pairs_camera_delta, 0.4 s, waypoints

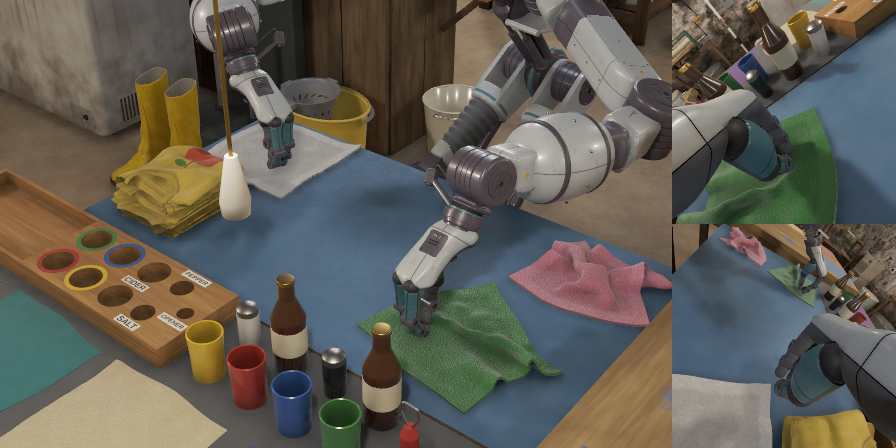R -118 -135 1874, 3 83 55, 49 47 -74, 4, tips 22 46 153, 30 70 155, 6 70 154. L 138 152 1549, 4 84 55, 70 -42 58, 4, tips 21 -46 154, 30 -70 155, 6 -71 155. Base. Camera 1805, -3 -83 -55

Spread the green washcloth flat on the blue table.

R: position x=+0 y=+1 z=+0 grip=+1 thumb thumb_x=+0 thumb_y=-1 thumb_z=+1 index index_x=+0 index_y=-1 index_z=+0 middle middle_x=+0 middle_y=+0 middle_z=+0 | L: position x=-23 y=-25 z=+45 rotation rx=+0.5 ry=+1.4 rz=+1.0 grip=+2 thumb thumb_x=+1 thumb_y=+1 thumb_z=-1 index index_x=+0 index_y=-1 index_z=+0 middle middle_x=+0 middle_y=-1 middle_z=+1
